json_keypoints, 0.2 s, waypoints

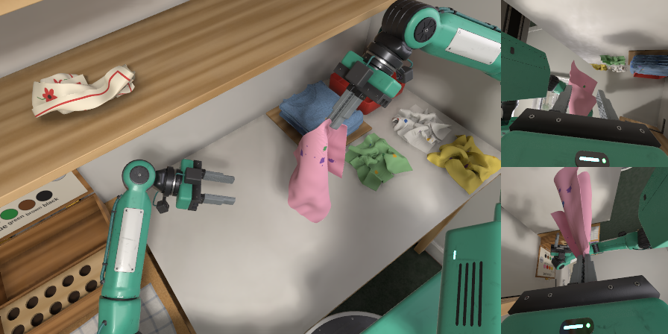R 457 -78 430, -3 71 -71, -100 -4 0, 3. L 554 130 235, -45 -80 -40, 88 -48 -1, 49. Base. Camera 134 279 938, 52 -26 -81, -53 -84 -7
{"right": {"points": [460.9, -162.9, 514.4, 468.6, -77.6, 429.5, 446.1, -78.6, 429.5]}, "left": {"points": [608.0, 225.8, 282.5, 584.7, 113.0, 234.2, 524.3, 146.2, 235.2]}, "base": [0.0, 0.0, 0.000]}

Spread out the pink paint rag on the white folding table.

{"right": {"points": [461.0, -163.3, 514.4, 467.4, -78.1, 429.6, 447.4, -79.0, 429.6]}, "left": {"points": [631.0, 191.6, 292.5, 592.0, 81.2, 249.1, 536.5, 122.0, 250.1]}, "base": [0.1, 0.1, 0.000]}
